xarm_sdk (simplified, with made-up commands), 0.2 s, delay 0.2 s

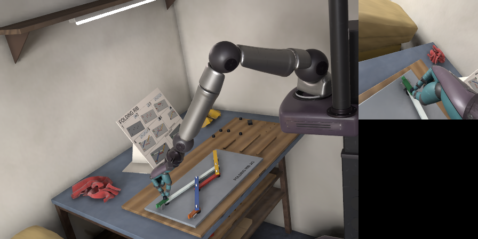R 558 344 833, 0 1 -100, 98 21 0, 0, tips 15 34 125, 17 50 125, 7 43 71, -9 40 64, -22 39 57. Base. Camera -252 1378 1661, 50 -77 -38, -86 -47 -18
arm.set_servo_cartesian([558.0, 344.2, 833.1, 180.0, -0.3, 102.2])
arm.set_gripper_position(0)
arm.move_thumb(14.5, 34.1, 124.6)
arm.move_index(17.2, 50.1, 125.2)
arm.move_middle(6.6, 43.3, 71.4)
arm.move_ring(-9.4, 40.5, 63.9)
arm.move_little(-21.5, 39.2, 57.4)
base.move(0.0, 0.0, 0.0)

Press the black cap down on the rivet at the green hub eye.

arm.set_servo_cartesian([558.1, 345.0, 820.2, 179.9, -0.3, 102.2])
arm.set_gripper_position(104)
arm.move_thumb(14.5, 28.1, 124.6)
arm.move_index(15.2, 66.1, 126.2)
arm.move_middle(6.6, 43.2, 74.4)
arm.move_ring(-9.4, 40.4, 66.1)
arm.move_little(-21.5, 39.3, 59.4)
base.move(-0.1, 0.1, 0.0)
